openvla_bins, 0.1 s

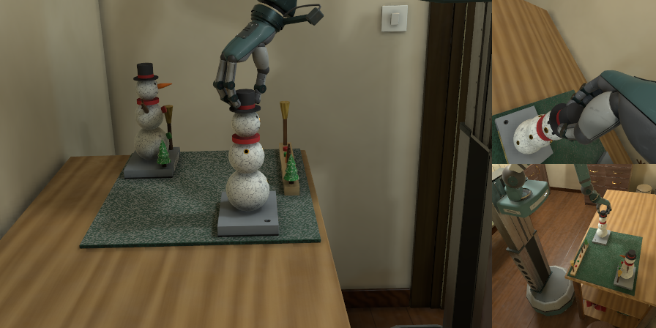R -2 -120 1122, 3 94 34, -87 19 -46, 28, tips 16 24 124, 21 67 125, 4 67 125. Base. Camera 517, -3 -94 -34

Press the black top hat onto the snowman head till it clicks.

128 130 129 128 128 128 35 128 128 128 128 128 128 128 128 128 128 128 128
